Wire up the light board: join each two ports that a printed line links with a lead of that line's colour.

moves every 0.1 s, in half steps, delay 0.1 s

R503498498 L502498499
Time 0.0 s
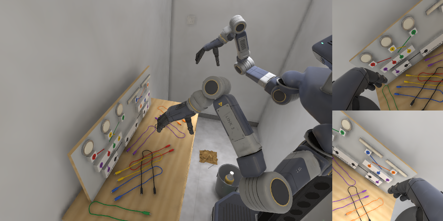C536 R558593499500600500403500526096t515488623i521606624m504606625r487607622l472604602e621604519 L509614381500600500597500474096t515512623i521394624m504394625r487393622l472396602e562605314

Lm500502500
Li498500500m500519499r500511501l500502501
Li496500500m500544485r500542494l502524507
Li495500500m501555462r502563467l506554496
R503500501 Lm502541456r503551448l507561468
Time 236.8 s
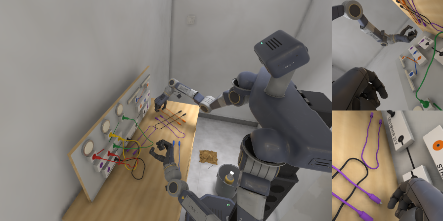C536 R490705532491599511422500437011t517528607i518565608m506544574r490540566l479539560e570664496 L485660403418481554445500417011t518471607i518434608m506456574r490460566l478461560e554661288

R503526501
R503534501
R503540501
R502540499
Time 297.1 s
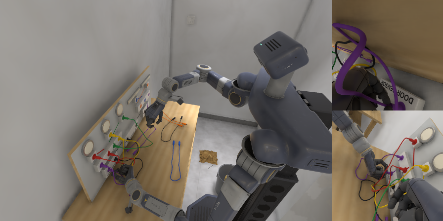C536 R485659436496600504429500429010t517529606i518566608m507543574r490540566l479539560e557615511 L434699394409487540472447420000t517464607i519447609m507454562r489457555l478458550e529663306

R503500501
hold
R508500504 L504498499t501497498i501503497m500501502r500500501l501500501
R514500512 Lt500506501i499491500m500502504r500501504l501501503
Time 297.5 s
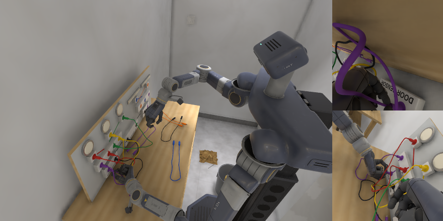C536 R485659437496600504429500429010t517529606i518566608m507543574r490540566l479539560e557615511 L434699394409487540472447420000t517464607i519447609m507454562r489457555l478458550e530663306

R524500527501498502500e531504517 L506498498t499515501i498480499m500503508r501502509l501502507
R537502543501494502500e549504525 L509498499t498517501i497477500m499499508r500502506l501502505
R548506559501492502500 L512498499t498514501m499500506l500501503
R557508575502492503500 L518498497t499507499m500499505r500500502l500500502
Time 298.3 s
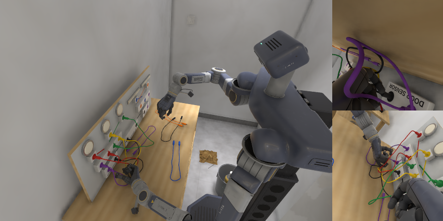C536 R500663462493600505436499423010t517529606i518566608m507543574r490540566l479539560e583623520 L443698393409487540472447420029t516483607i516423608m506456574r490459565l478460558e535664303

R473552580504488502500e504534495 L577484485505496497500t501491500i501509500
R457558579502488503500 L566470479510492493500t501496500i500502499
R447562578502490503500 L548454467515486490500t501495499i501505499m500500498r500500498l500500498
R444564578504490502500 L526440453521480488500t501496500i501505500m500500499r500501500l500501500
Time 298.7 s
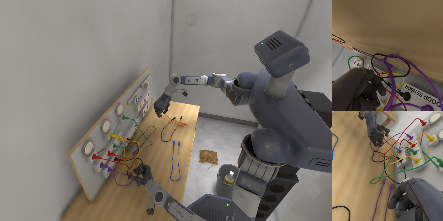C536 R491677482490599505443499418010t517529606i518566608m507543574r490540566l479539560e584632518 L459692387406489533475453415021t516478607i517427607m506456574r490459566l479461560e551665293

R448562573504490502500 L507426439527476486500t501494500i501504501m500501500
R452562568502490503500e450520481 L493416430532472483500t501500500i500504501m500500501r500500501l500500501
R462564558502492503500e455518480 L485410425535472483500t500499500i500503500
R469564546e461520479 L483412427534474486500t500499500
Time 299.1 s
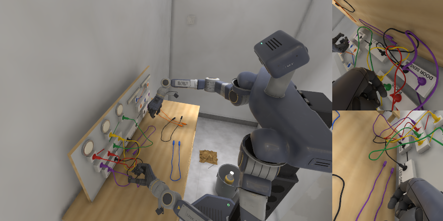C536 R482690495489599506449499414010t517529606i518566608m507543574r490540566l479539560e576637515 L458677375401495515487473405015t517474606i517432608m506457574r490460566l479461560e558662288

R480558531502498503500e467520481 L484422435531476488500t500499500
R490548517 L487434446526480492500t500497498i501505498m500500499r500500499l500500499
R497536507503498501500 L491450460520486494500t500499500i500501500m500500501r499500500l501500500
R501522502 L496468473513492498500t500496499i500504499m500500499r500500499l500500499
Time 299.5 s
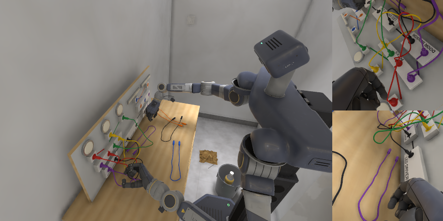C536 R477703502488599506451499413010t517529606i518566608m507543574r490540566l479539560e568642510 L454661360400503498502496400010t517472606i518436607m506457574r490460566l479461559e564657283

R502512499 L499484484507494500500t500500501i499498501m500500501r500500501l500500501
L500492493
hold
Li500499500l501500500
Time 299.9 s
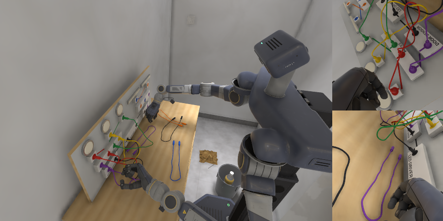C536 R477704501488599507451500413010t517529606i518566608m507543574r490540566l479539560e568642510 L454659358400503495505500400011t517471607i517435608m506457575r490460567l479461560e565657283

L503500501
hold
hold
R501496497
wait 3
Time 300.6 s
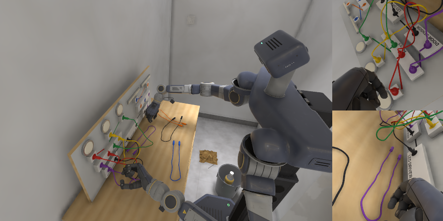C536 R477704501488599507451500413010t517529606i518566608m507543574r490540566l479539560e568642510 L454659358400503495505499400011t517471607i518434608m506457575r490460567l479461560e565658284

R504506499
R504516499
R503528501
R502538499
R503542498
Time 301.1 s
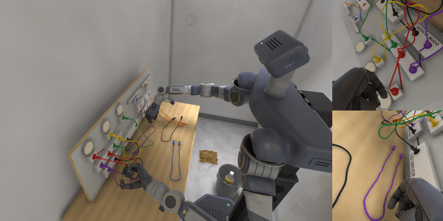C536 R477709501488599507451500413010t517529606i518566608m507543574r490540566l479539560e567645508 L454659358400503495505499400011t517471607i518434608m506457575r490460567l479461560e565658284

R501540497
R502534499
R502526499t500504500i500496500
R502518499t500505500i500495500
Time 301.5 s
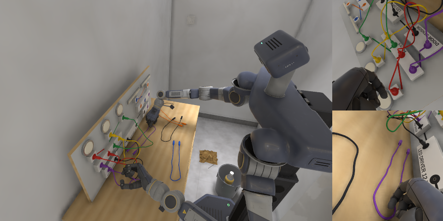C536 R477717501488599507451500413010t517529606i518566608m507543574r490540566l479539560e566648506 L454659358400503495505499400011t517471607i518434608m506457575r490460567l479461560e565658284

R502510499i501495500
Ri501495500e497496502
R504504502500500500500
Rt500501500i500496501
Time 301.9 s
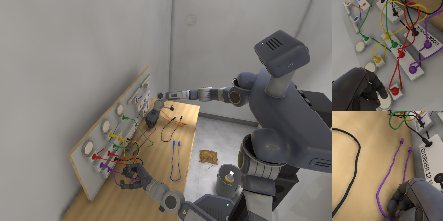C536 R477719501487599507451500413003t517534606i518560607m507543574r490540566l479539560e565649505 L454659358400503495505499400011t517471607i518434608m506457575r490460567l479461560e565658284

Rt501502500i500496501
Rt500503500i500496501
Rt500503500i500496501
Rt500503500i500496500
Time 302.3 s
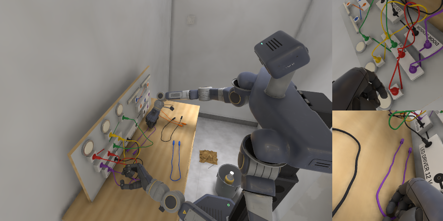C536 R477719501487599506451499413000t517536607i519555607m507543574r490540566l479539560e565649506 L454659358400503495505500400011t517471607i518434608m506457575r490460567l479461560e565658283

Rt500503500i500496500
R505500504t500504500i500496500
R507492503t500504500i500496500
R511484509t500505499
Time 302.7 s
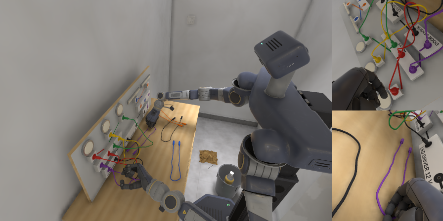C536 R477719501487599506451499413000t517539607i519552608m507543574r490540566l479539560e565648506 L454659358400503495505499400011t517471607i518434608m506457575r490460567l479461560e565658283

R517476515t500506499i501495498
R527468525t501504498i501497498
R536462531t501508495i501493495m500500498r500500498l500501498
R539456531t502511492i502489492m500500497r500500497l501500497
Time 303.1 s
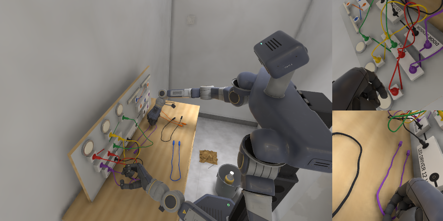C536 R482713505487599507451500413000t517540608i519552609m507543574r490540566l479539560e572646510 L454659358400503495505499400011t517471607i518434608m506457575r490460567l479461560e565658283

R541450527t502512492m500500497l501500497e538478523
R536438516500498500500m500500497r500500497l501501497e535472522
R532428504m500500497r500500497l501500497e532470522
R523418491500496500500m500500497r500500497l500500498e525466519
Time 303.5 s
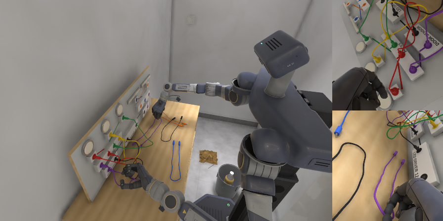C536 R489703510487599507452500412000t518540608i520552609m507543570r490540563l479539556e578643513 L454659358400503495505499400011t517471607i518434608m506457575r490460567l479461560e565658284

R519410482m500500497r500500497l500500498e517464517
R513408474499496498500m500500497r500500497l500500498e515462514
R510412469m500500497l500501498e506462513
R504416463500496500500m500500497r499501498l500501498e500462510
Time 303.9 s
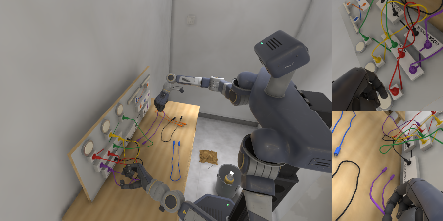C536 R493684507487599506454500411000t518540608i520552609m507543566r491540559l479540553e584635517 L454659358400503495505499400011t517471607i518434608m506457575r490460567l479461560e565658284

R499420460500494500500m500501498e490464507
R495424455500494500500l500501499e483466504
R493426451500494500500m500501499r500501499e478462503
R492426450498494501500m500501499l500501499e477462502
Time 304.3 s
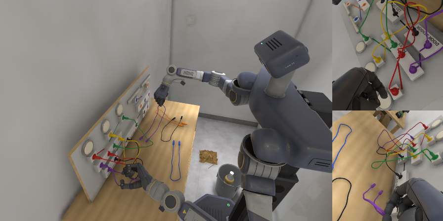C536 R492667499487599506457500410000t518540608i520552609m507544564r490541557l478541552e583627519 L454659358400503495505499400011t517471607i518434608m506457575r490460567l479461560e565658284

R492430450498494501500r500502499
R492434454500494500500
R493438459500494500500
R495444465500494500500
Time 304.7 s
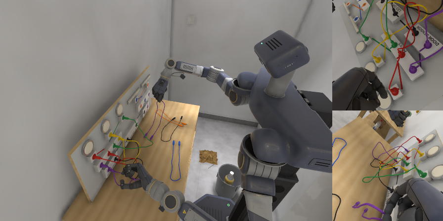C536 R490652488486599506461500408000t518540608i520552609m507545563r490542556l478542551e578619519 L454659358400503495505499400011t517471607i518434608m506457575r490460567l479461560e565658284

R496450469e478466496
R495454475500496500500
R496458476
R499466481497496499500
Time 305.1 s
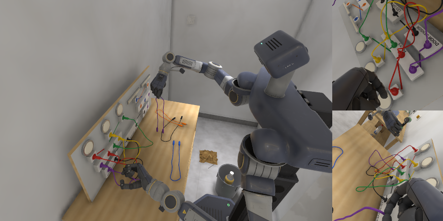C536 R488640481486599505465500406000t518540608i520552609m507545563r490543556l478542551e572612518 L454659358400503495505499400011t517471607i518434608m506457575r490460567l479461560e565658284

R500474486
R500482490500498500500
R500488493
hold
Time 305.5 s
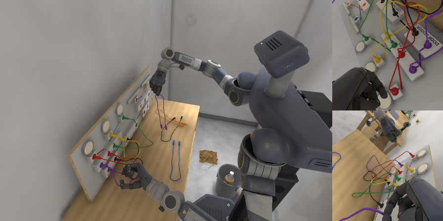C536 R488635478487599504467500406000t518540608i520552609m507545563r490543556l478542551e570610517 L454659358400503495505499400011t517471607i518434608m506457575r490460567l479461560e565658284

hold
hold
hold
hold
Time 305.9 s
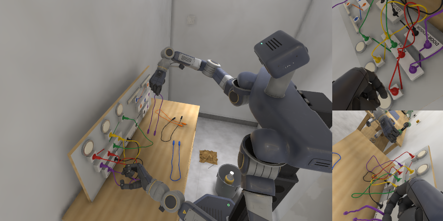C536 R488634477487599504467500406000t518540608i520552609m507545563r490543556l478542551e570610517 L454659358400503495505499400011t517471607i518434608m506457575r490460567l479461560e565658284

hold
hold
hold
hold
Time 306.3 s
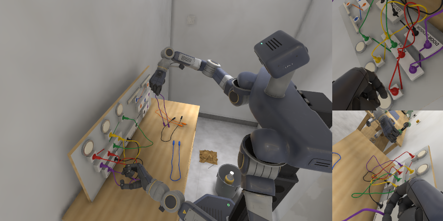C536 R488634478486599504467500406000t518540608i520552609m507545563r490543556l478542551e570610517 L454659358400503495505499400011t517471607i518434608m506457575r490460567l479461560e565658284

hold
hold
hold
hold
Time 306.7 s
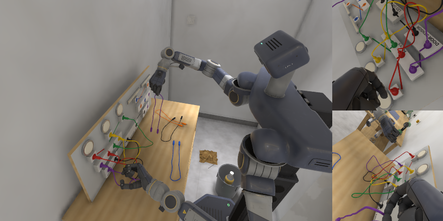C536 R488634478486599504467500406000t518540608i520552609m507545563r490543556l478542551e570610517 L454659358400503495505499400011t517471607i518434608m506457575r490460567l479461560e565658284

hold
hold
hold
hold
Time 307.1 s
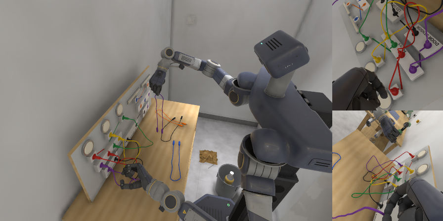C536 R488634478486599504467500406000t518540608i520552609m507545563r490543556l478542551e570610517 L454659358400503495505499400011t517471607i518434608m506457575r490460567l479461560e565658284

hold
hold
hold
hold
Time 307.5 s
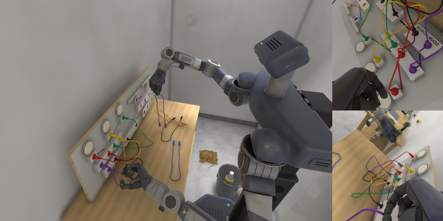C536 R488634478486599504467500406000t518540608i520552609m507545563r490543556l478542551e570610517 L454659358400503495505499400011t517471607i518434608m506457575r490460567l479461560e565658284

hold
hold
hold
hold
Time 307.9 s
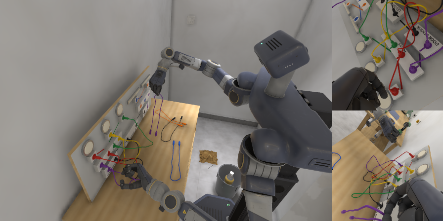C536 R488634478486599504467500406000t518540608i520552609m507545563r490543556l478542551e570610517 L454659358400503495505499400011t517471607i518434608m506457575r490460567l479461560e565658284

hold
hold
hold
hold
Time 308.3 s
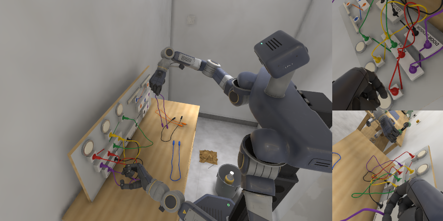C536 R488634478486599504467500406000t518540608i520552609m507545563r490543556l478542551e570610517 L454659358400503495505499400011t517471607i518434608m506457575r490460567l479461560e565658284

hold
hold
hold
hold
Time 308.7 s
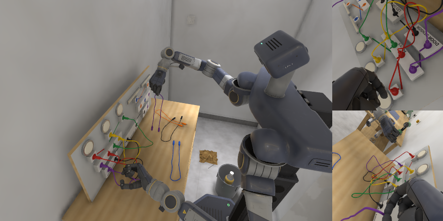C536 R488634478486599504467500406000t518540608i520552609m507545563r490543556l478542551e570610517 L454659358400503495505499400011t517471607i518434608m506457575r490460567l479461560e565658284

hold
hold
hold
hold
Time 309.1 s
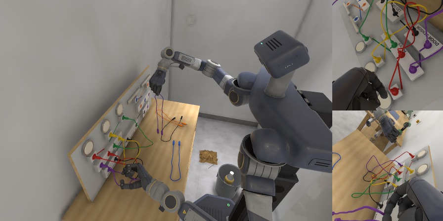C536 R488634478486599504467500406000t518540608i520552609m507545563r490543556l478542551e570610517 L454659358400503495505499400011t517471607i518434608m506457575r490460567l479461560e565658284

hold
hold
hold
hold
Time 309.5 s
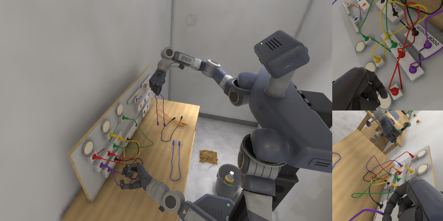C536 R488634478486599504467500406000t518540608i520552609m507545563r490543556l478542551e570610517 L454659358400503495505499400011t517471607i518434608m506457575r490460567l479461560e565658284

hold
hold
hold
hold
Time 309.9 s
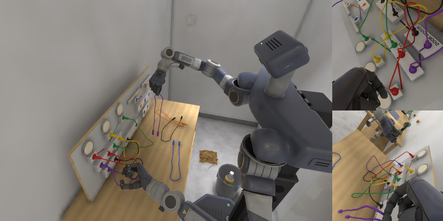C536 R488634478486599504467500406000t518540608i520552609m507545563r490543556l478542551e570610517 L454659358400503495505499400011t517471607i518434608m506457575r490460567l479461560e565658284

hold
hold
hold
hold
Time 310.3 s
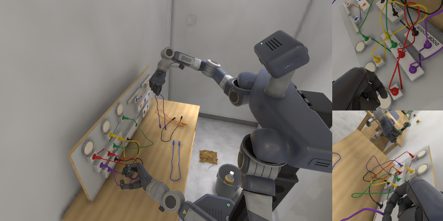C536 R488634478486599504467500406000t518540608i520552609m507545563r490543556l478542551e570610517 L454659358400503495505499400011t517471607i518434608m506457575r490460567l479461560e565658284

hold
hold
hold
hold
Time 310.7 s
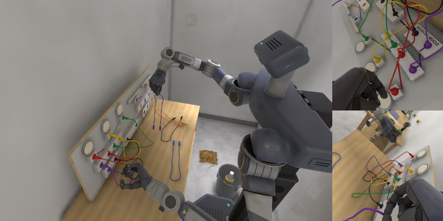C536 R488634478486599504467500406000t518540608i520552609m507545563r490543556l478542551e570610517 L454659358400503495505499400011t517471607i518434608m506457575r490460567l479461560e565658284

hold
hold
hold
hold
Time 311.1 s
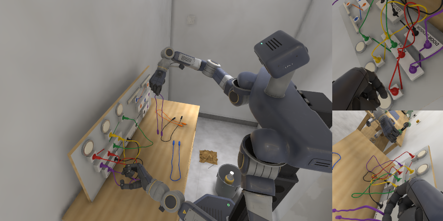C536 R488634478486599504467500406000t518540608i520552609m507545563r490543556l478542551e570610517 L454659358400503495505499400011t517471607i518434608m506457575r490460567l479461560e565658284

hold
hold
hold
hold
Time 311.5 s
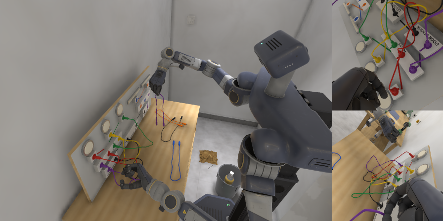C536 R488634478486599504467500406000t518540608i520552609m507545563r490543556l478542551e570610517 L454659358400503495505499400011t517471607i518434608m506457575r490460567l479461560e565658284

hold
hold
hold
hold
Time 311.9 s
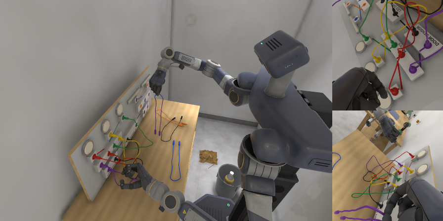C536 R488634478486599504467500406000t518540608i520552609m507545563r490543556l478542551e570610517 L454659358400503495505499400011t517471607i518434608m506457575r490460567l479461560e565658284

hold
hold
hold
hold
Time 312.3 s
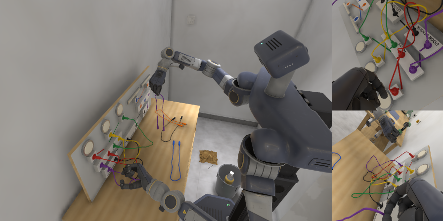C536 R488634478486599504467500406000t518540608i520552609m507545563r490543556l478542551e570610517 L454659358400503495505499400011t517471607i518434608m506457575r490460567l479461560e565658284

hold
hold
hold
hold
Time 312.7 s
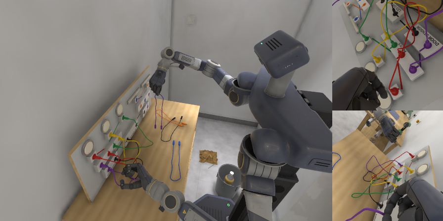C536 R488634478486599504467500406000t518540608i520552609m507545563r490543556l478542551e570610517 L454659358400503495505499400011t517471607i518434608m506457575r490460567l479461560e565658284

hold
R503500501
R504500499
R507498500
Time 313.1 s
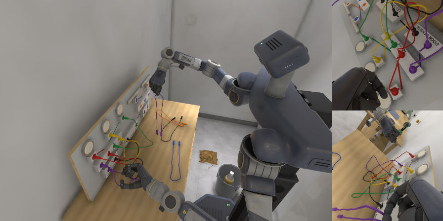C536 R488634478486599504467500406000t518540608i520552609m507545563r490543556l478542551e570610517 L454659358400503495505499400011t517471607i518434608m506457575r490460567l479461560e565658284

R513498501
R521498502500498500500
R532498504e525498507
R543500506500498500500e540500511
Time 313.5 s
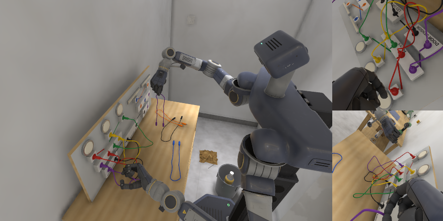C536 R491634478486599504468500405000t518540608i520552609m507545563r490543556l478542551e574610518 L454659358400503495505499400011t517471607i518434608m506457575r490460567l479461560e565658283

R556500507500498500500
R565498509500496500500
R571500511
R577498512500496500500e562512508
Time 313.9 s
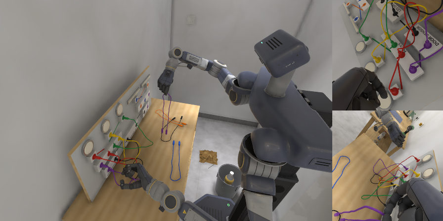C536 R501635480486599504469500405000t518540608i520552609m507545563r490543556l478542551e582612520 L454659358400503495505499400011t517471607i518434608m506457575r490460567l479461560e565658284

R578498511500496500500e568506506
R577498510499496498500
R573500510501496497500
R566500510
